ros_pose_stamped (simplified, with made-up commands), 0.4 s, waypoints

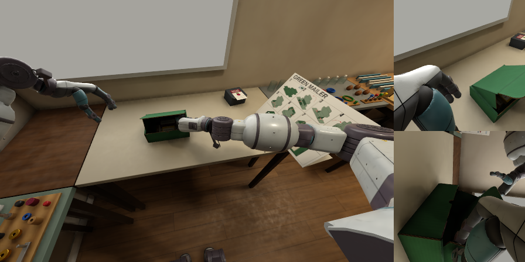R 681 -34 115, 88 11 -45, -4 99 14, 0, tips 20 40 151, 29 56 152, 7 61 153. L 673 310 231, -23 -34 -91, -95 28 14, 80, tips 21 -7 153, 30 -108 155, 6 -108 155. Base. Head -10 50. Camera 175 -13 618, 63 -11 -77, -17 -98 0
right_pose: {position: {x: 0.6807, y: -0.0335, z: 0.1154}, orientation: {x: 0.018, y: 0.853, z: 0.073, w: 0.517}}
right_gripper: {position: 0.0000}
right_thumb: {thumb_x: 0.0203, thumb_y: 0.0395, thumb_z: 0.1515}
right_index: {index_x: 0.0292, index_y: 0.0558, index_z: 0.1525}
right_middle: {middle_x: 0.0066, middle_y: 0.0609, middle_z: 0.1526}
left_pose: {position: {x: 0.6733, y: 0.3096, z: 0.2313}, orientation: {x: 0.597, y: -0.774, z: 0.067, w: 0.201}}
left_gripper: {position: 0.0804}
left_thumb: {thumb_x: 0.0215, thumb_y: -0.0073, thumb_z: 0.1535}
left_index: {index_x: 0.0297, index_y: -0.1084, index_z: 0.1550}
left_middle: {middle_x: 0.0062, middle_y: -0.1078, middle_z: 0.1546}
base: {forward: 0.0000, left: 0.0000, turn_left: 0.000}
head: {pan: -0.174, tilt: 0.874}

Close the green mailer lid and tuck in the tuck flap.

right_pose: {position: {x: 0.6815, y: -0.0344, z: 0.1143}, orientation: {x: 0.018, y: 0.854, z: 0.072, w: 0.516}}
right_thumb: {thumb_x: 0.0277, thumb_y: 0.0568, thumb_z: 0.1464}
right_index: {index_x: 0.0283, index_y: 0.0375, index_z: 0.1429}
right_middle: {middle_x: 0.0066, middle_y: 0.0596, middle_z: 0.1521}
left_pose: {position: {x: 0.7138, y: 0.2623, z: 0.2294}, orientation: {x: 0.682, y: -0.609, z: 0.054, w: 0.403}}
left_thumb: {thumb_x: 0.0214, thumb_y: -0.0068, thumb_z: 0.1533}
left_index: {index_x: 0.0296, index_y: -0.1079, index_z: 0.1550}
left_middle: {middle_x: 0.0062, middle_y: -0.1072, middle_z: 0.1547}
base: {forward: 0.0001, left: -0.0002, turn_left: 0.000}
